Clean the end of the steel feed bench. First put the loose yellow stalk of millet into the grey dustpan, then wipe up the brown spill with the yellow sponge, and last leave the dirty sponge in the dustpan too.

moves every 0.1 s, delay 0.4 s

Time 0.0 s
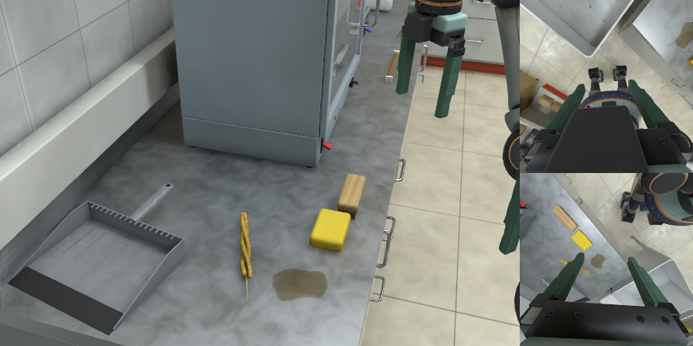C534 R564597444500600500545500411080e611565490 L576605357500600500455500589080e634558317

hold
R495503501499504500500e495504503
R488508503496510500464e488510509
R476516505492519498500e485514512
R465523508489528497500e486514511
R456528510487535495500e485514510
R451531511485539493500e483514509
R450532512485539490500e480514506
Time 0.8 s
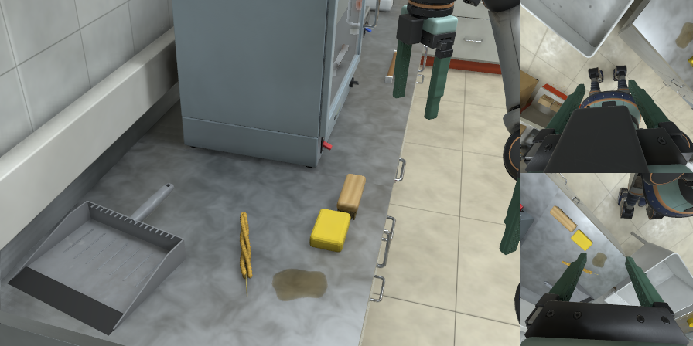C534 R559600445500600494531494405062e607568493 L576605357500600500455500589080e634558317

R449532512485539488500e477514503
R449532512485539486500e472514500
R450531512485538483500e468515497
R450530512486536481500
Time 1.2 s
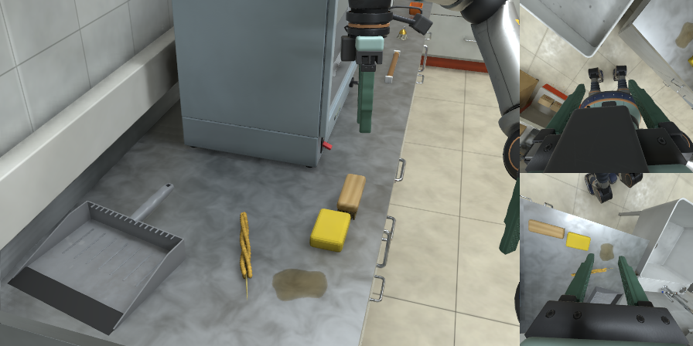C534 R539613450503596472476473407044e599574496 L576605357500600500455500589080e634558317

R451529511487533481500
R456527509488530481500
R463522508489524483500
R468518507491520485500
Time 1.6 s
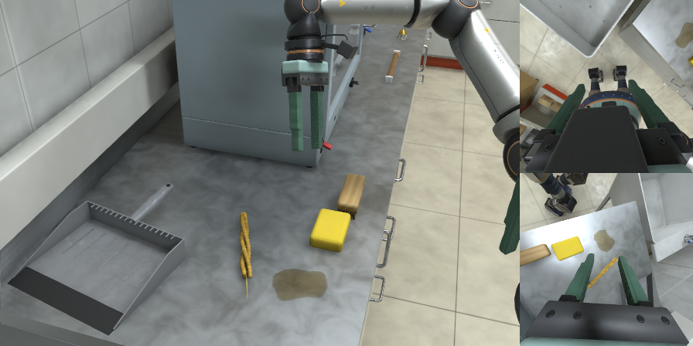C534 R517627455504586450424470443044e585581495 L576605357500600500455500589080e634558317

R472515505492517486500
R477512504493513488500
R484509503495509492500
R492505501
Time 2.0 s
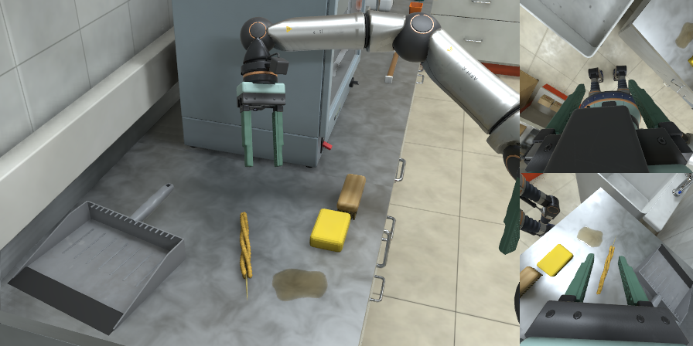C534 R499638459504575434402491483044e569590488 L576605357500600500455500589080e634558317

hold
hold
hold
R500502501 L500502500
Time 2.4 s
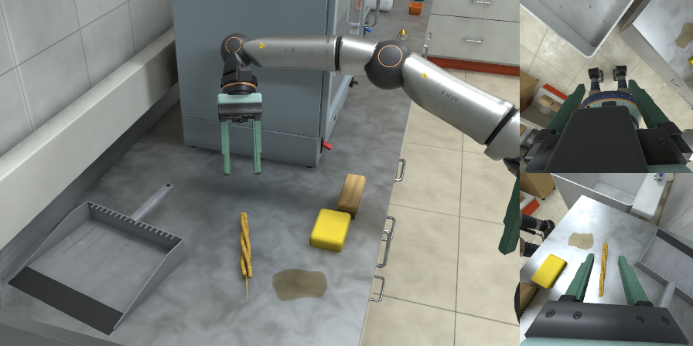C534 R494641460504570429400500494044e559598481 L576605357500600500455500589080e634558317

R500506500e500505500 L500506500e500506500
R500513500e500513499 L500513500e500514500
R500520500e500519500 L500520500e500520500
R500525500e500522501 L500525500e500522499
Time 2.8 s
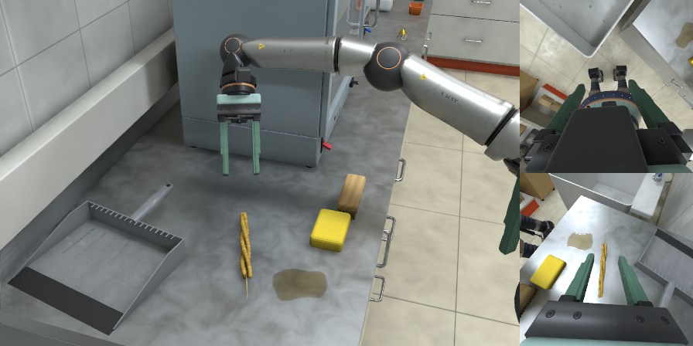C534 R494641460504570429400500494044e559598481 L576605357500600500455500589080e634558317

R500526500e501522501 L500526500e500522498
R500523500e500521501 L500522500e500521499
R500520500e500520500 L500519500e500520500
R500519500e500519500 L500519500e500520501
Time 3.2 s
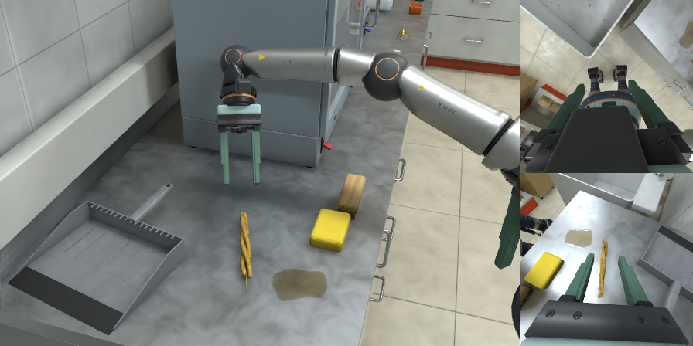C534 R494649460504570429400500494044e559606481 L576614357500600500455500589080e634566317

R500520500e500520500 L500520500e500520500
R500520500e500520500 L500520500e500520500
R500519500e500519500 L500519500e500520500
R500519500e500520500 L500519500e500520501
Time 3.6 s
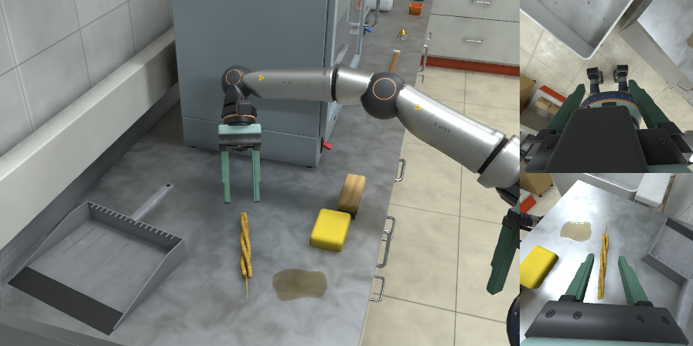C534 R494659460504570429400500494044e559615482 L576623357500600500455500589080e634575316

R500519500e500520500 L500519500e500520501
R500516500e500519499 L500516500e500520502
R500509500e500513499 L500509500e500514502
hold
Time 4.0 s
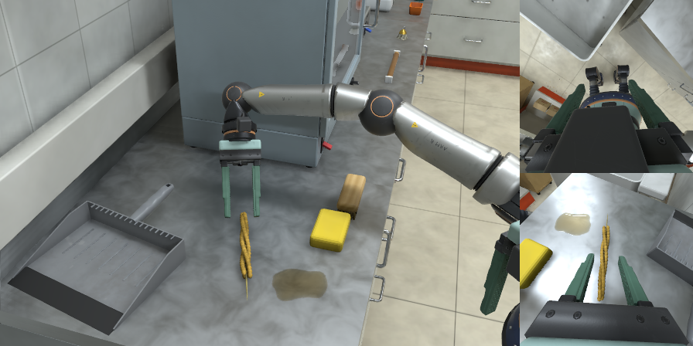C534 R494668460504570429400500494044e559623481 L576632357500600500455500589080e634583316

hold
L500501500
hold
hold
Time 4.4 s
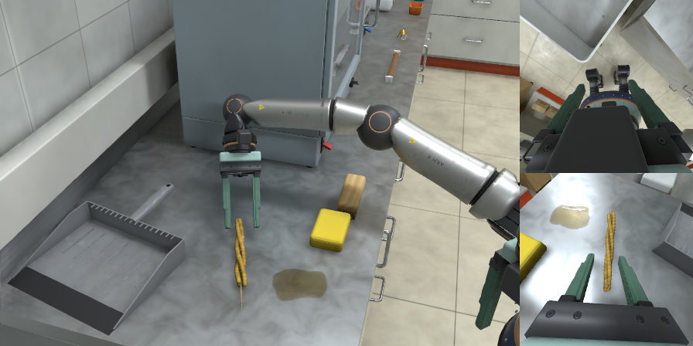C534 R494672460504570429400500494044e559629481 L576636357500600500455500589080e634589317

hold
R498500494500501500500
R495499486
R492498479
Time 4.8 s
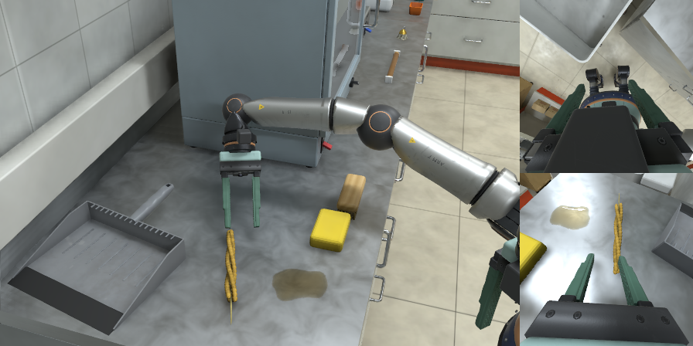C534 R494672460504570429400500494044e559629481 L576636357500600500455500589080e634589317

R491499475500501500500
R491502475
R493504477500501500497
R495511484
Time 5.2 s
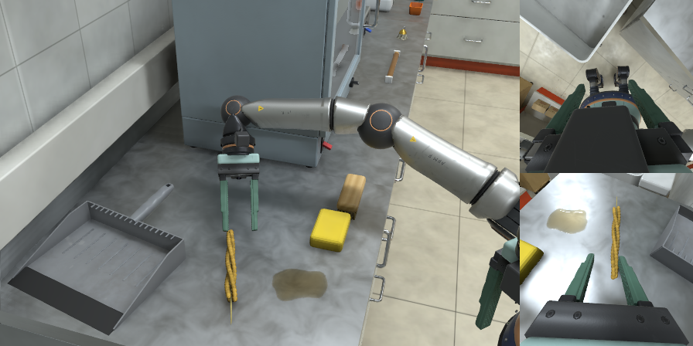C534 R492671455504570429400500495044e558628480 L576636357500600500455500589080e634589317

R498515491
R500516496500500500497
R500513497
R500508498500500500497
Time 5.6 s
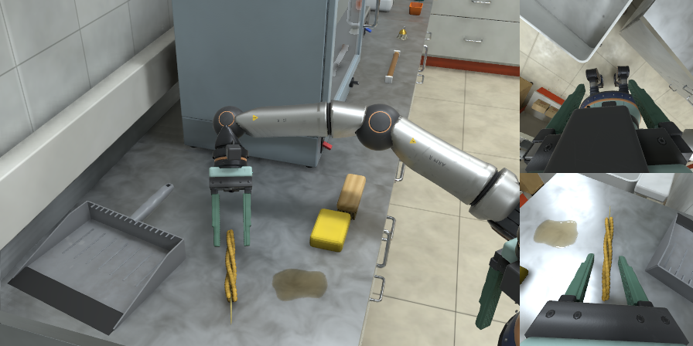C534 R488674445503570429400500496041e557627477 L576636357500600500455500589080e634589317

R500503500
R500500501500500500496
hold
R500500500500500500497
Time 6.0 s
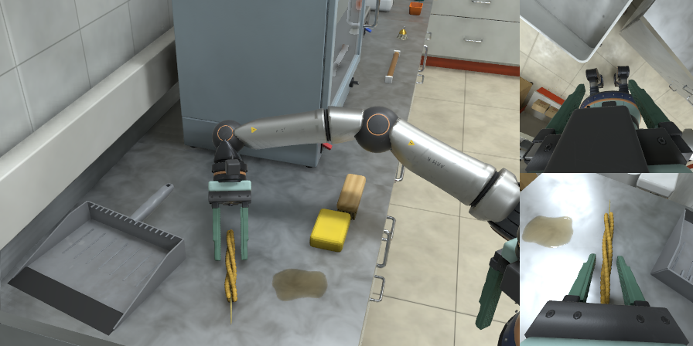C534 R488679444503570429400500496035e557628477 L576636357500600500455500589080e634589317

hold
R500500500500500500497
hold
R500500500500500500497
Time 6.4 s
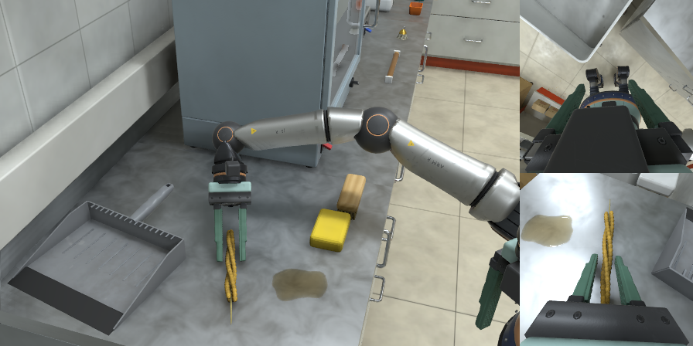C534 R488679444503570429400500496028e557628477 L576636357500600500455500589080e634589317

hold
R500500500500500500497
hold
R500500500500500500497
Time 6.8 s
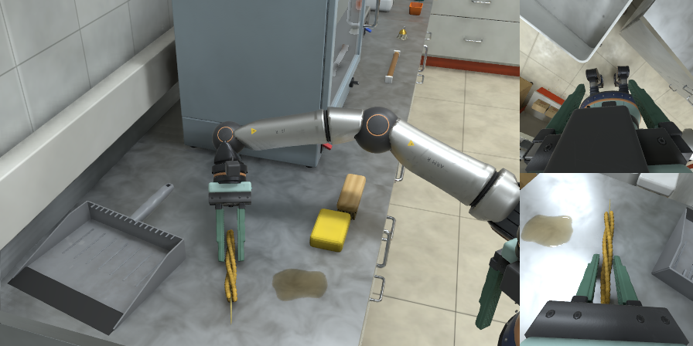C534 R488679444503570429400500496022e557628477 L576636357500600500455500589080e634589317

hold
R500500500500500500497
hold
R500500500500500500497
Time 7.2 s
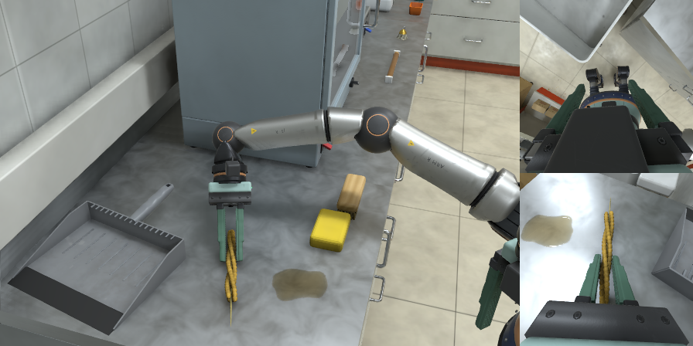C534 R488679444503570429400500496019e557628477 L576636357500600500455500589080e634589317

hold
hold
R498491500501502500500
R495481499502504500500
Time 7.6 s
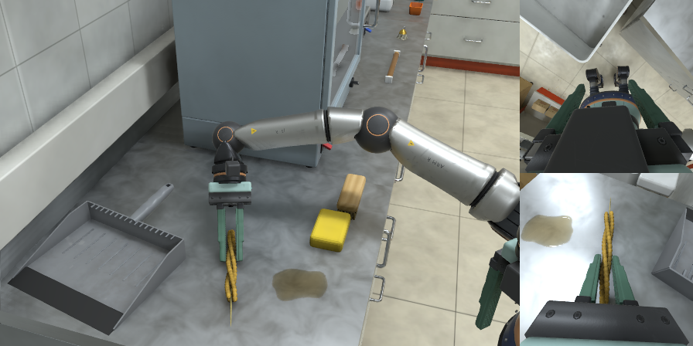C534 R488679444503570429400500496019e557628477 L576636357500600500455500589080e634589317

R492470499504507499500
R487464500506511498500
R476467499510520497500
R466476499513529497500
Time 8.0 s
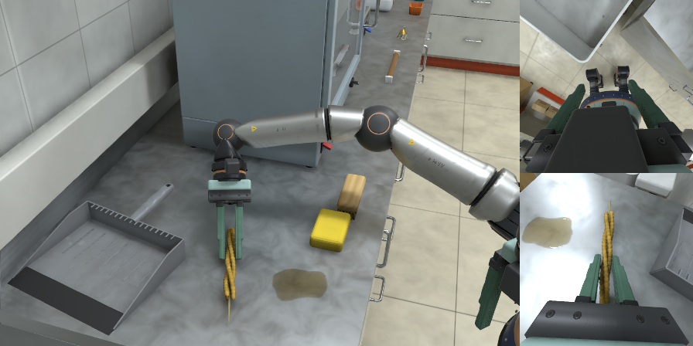C534 R487674444500572430400501500019e557626477 L576636357500600500455500589080e634589317

R461489499513534498500
R460498500511536500500
R460502500509538503500e501488483
R460503500507538506500e501493488
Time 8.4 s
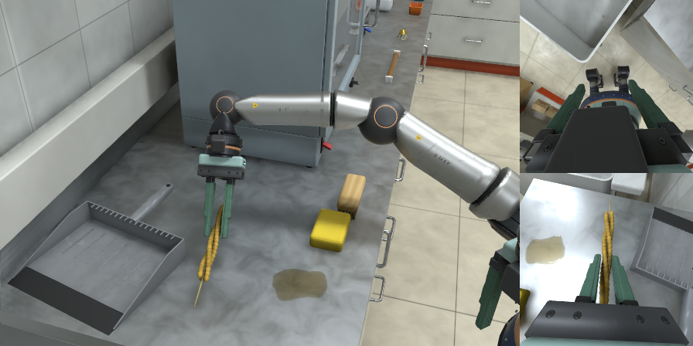C534 R478662443486581443404503528019e557618469 L576636357500600500455500589080e634589317

R459503499503538510500e499496488
R460503498501537512500e496499484
R462502499499534514500e494502482
R465502498497531515500e492507482
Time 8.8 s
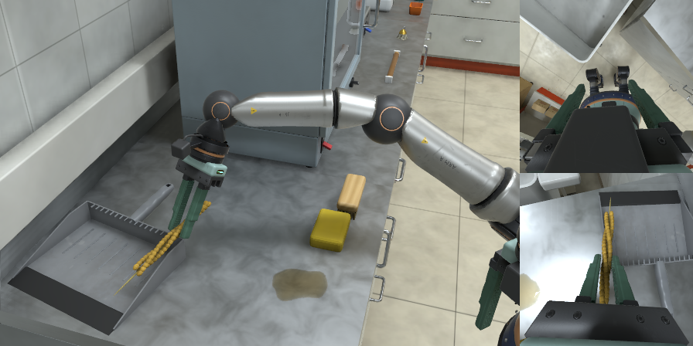C534 R461662443459586471433493574019e556614461 L576636357500600500455500589080e634589317

R473502498496523513500e492510488
R481501498497515510500e494510494
R490499499498508506500
hold
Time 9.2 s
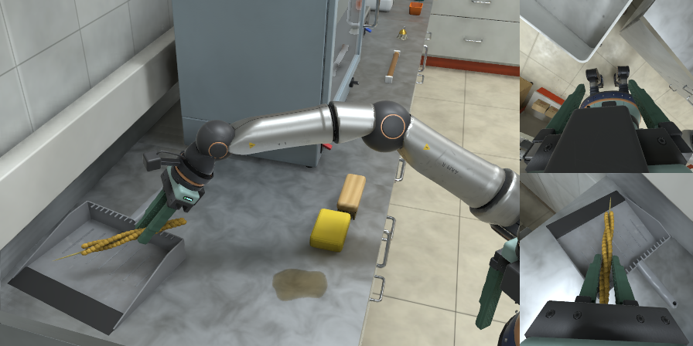C534 R443663443433574501486486598019e554615453 L576636357500600500455500589080e634589317

hold
hold
hold
hold
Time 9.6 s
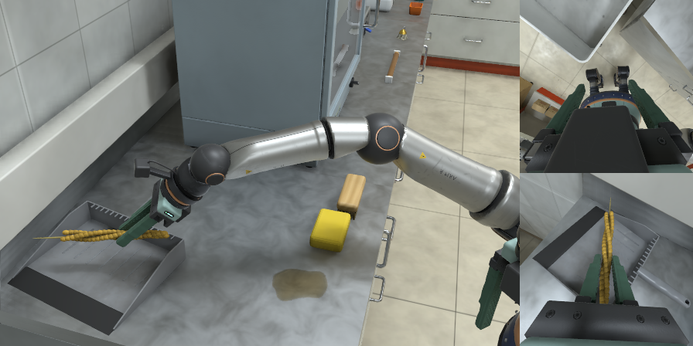C534 R439663443428569506497488599019e552618451 L576636357500600500455500589080e634589317

R500501501
hold
R501501501
hold
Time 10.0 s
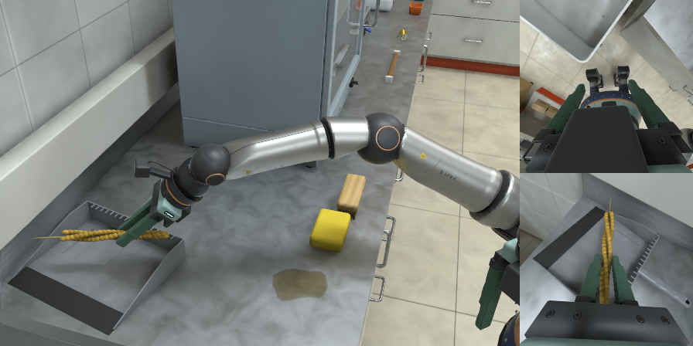C534 R439663443428570506497488599019e552618451 L576636357500600500455500589080e634589317

hold
hold
R498509501
R495518502500501500500e494513502
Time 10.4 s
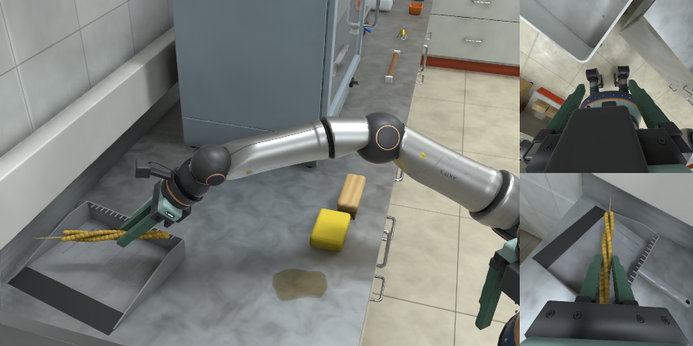C534 R439663443428570506497488599019e552617452 L576636357500600500455500589080e634589317

R494525503
R496525502500501500500
R498522501
R499518500500500500512
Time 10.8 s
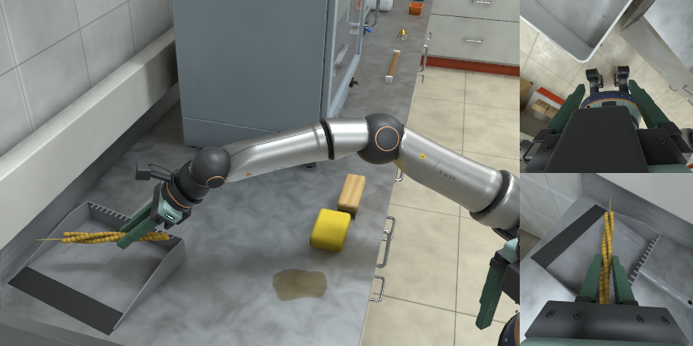C534 R438668444429570507498488599019e551620452 L576636357500600500455500589080e634589317

R500511500
R500504500
hold
hold
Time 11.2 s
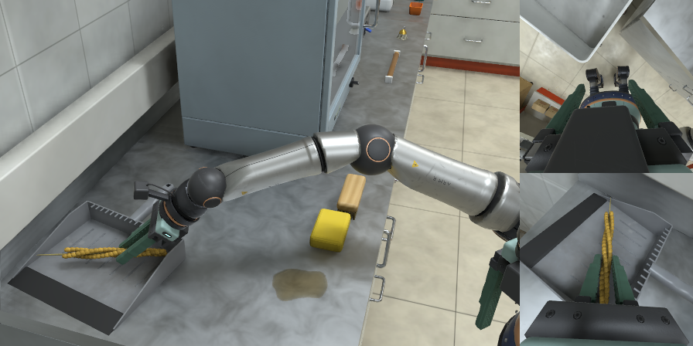C534 R437677444429570508499488599020e549624452 L576636357500600500455500589080e634589317

hold
hold
hold
R500499500
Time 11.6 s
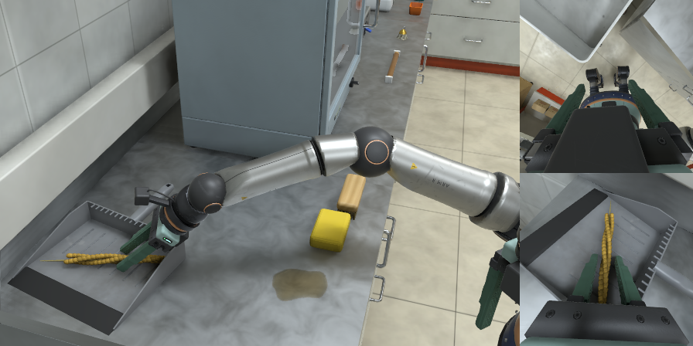C534 R437678444429570508498488599031e549624452 L576636357500600500455500589080e634589317

hold
R500499499
hold
hold
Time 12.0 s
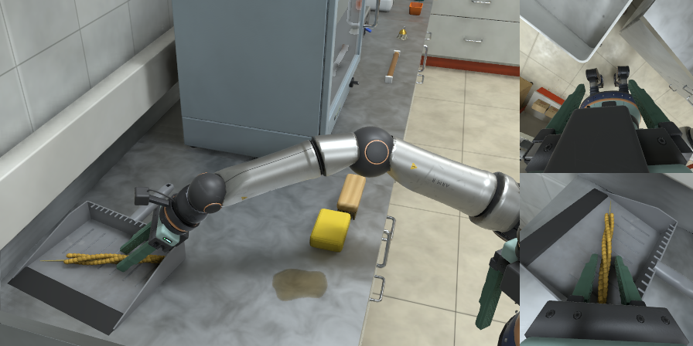C534 R437678444429570508498488599031e549624452 L576636357500600500455500589080e634589317

R504493500
R510485499e508487512
R518477500500499499500e513482521
R524472500500497498500e518478525
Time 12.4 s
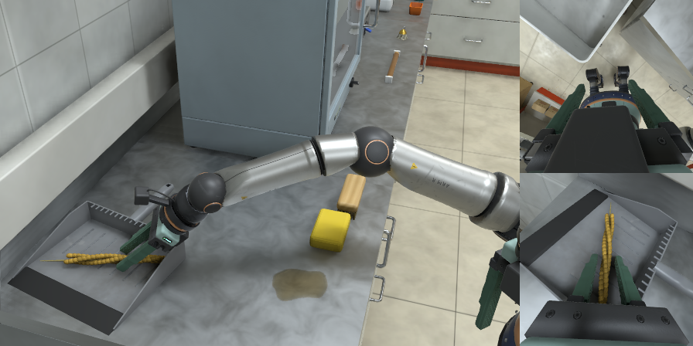C534 R437677444429570508498488599031e549624452 L576636357500600500455500589080e634589317

R533472504500493496500
R541477508500488494540
R546481512500484492540
R548485512500482492540
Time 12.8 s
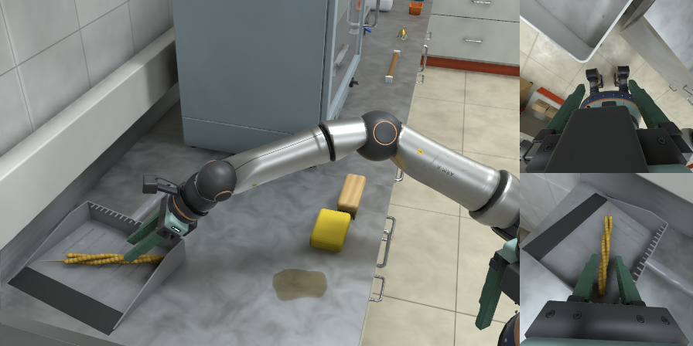C534 R444668444429570506496487599031e554617459 L576636357500600500455500589080e634589317

R553490513499480493536
R555495514499480493500
R554499514498480494500
R553503513498479495500e523555545
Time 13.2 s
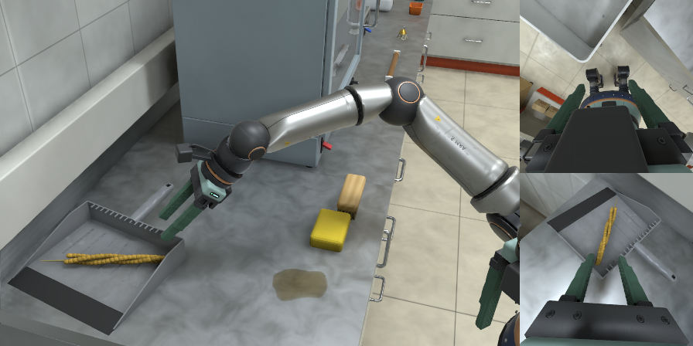C534 R466658449437577489470489595057e568611479 L576636357500600500455500589080e634589317

R548504511497480497500e511575536
R541504509497483498500e495586517
R539503507498485498500e486582499
R545504511497483498500e488575488
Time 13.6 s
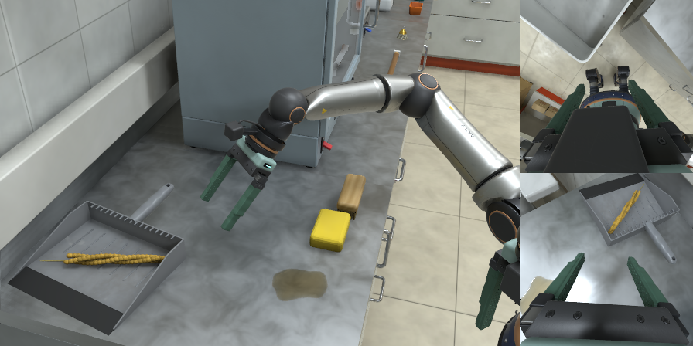C534 R487658454447580471445494584080e581626500 L576636357500600500455500589080e634589317

R552503512495480500500e497558488
R554505515495480500500e509540495
R500500500500500500500
hold
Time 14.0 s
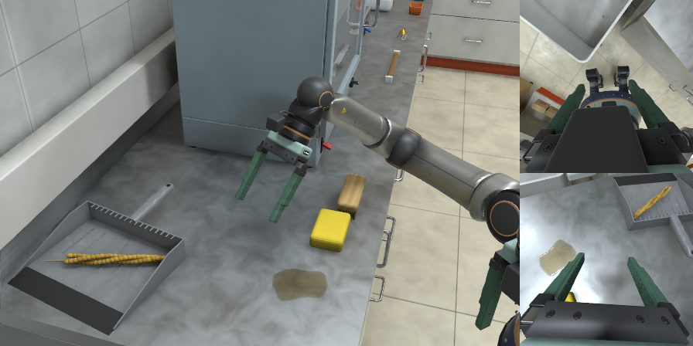C534 R505658457457579455426498567080e577662502 L576636357500600500455500589080e634589317

hold
hold
hold
hold
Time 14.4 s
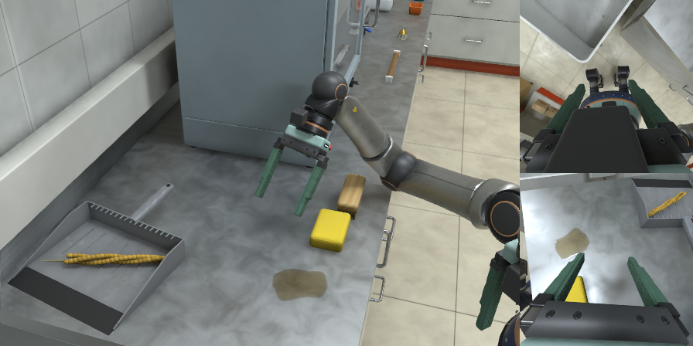C534 R510658459459577452422498562080e577667501 L576636357500600500455500589080e634589317

hold
R500501498501498500500
R502500494502495500500
R504498489503492501500
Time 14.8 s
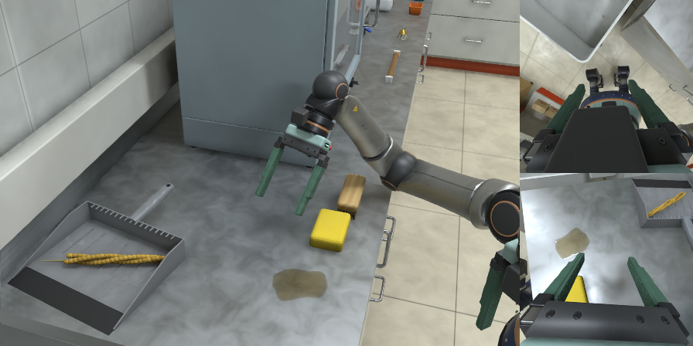C534 R510658459459577452422498562080e577667501 L576636357500600500455500589080e634589317

R505497485504489501500
R508498482506487501500
R510499481506485501500
R513501481506483500500
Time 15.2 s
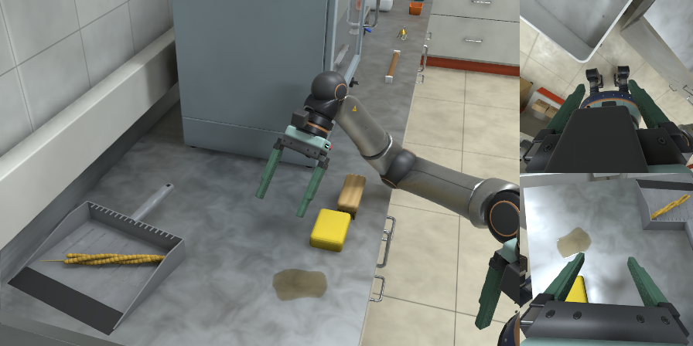C534 R511657456462579451418496557080e577665502 L576636357500600500455500589080e634589317

R515503482506483499500
R517505484506483498500
R519507487505483496500e510469505
R520508491504485495500e513466504
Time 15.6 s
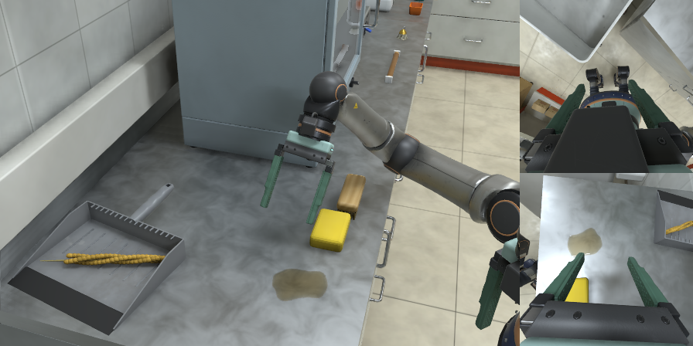C534 R515657448472583451407490536080e578655504 L576636357500600500455500589080e634589317

R520507497502488495500e517467504
R520509501500490494500e520468503
R519508505498493494500e522469502
R517506509496496494500e525470501
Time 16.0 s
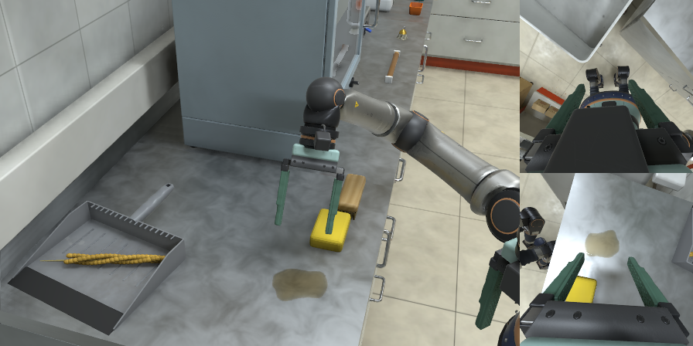C534 R524660442490588454401494510080e582641505 L576636357500600500455500589080e634589317

R515504513495499495500e527472500
R513501516494503496500e529474499
R511499517493506498500e530477498
R508498519492508500500e531479497
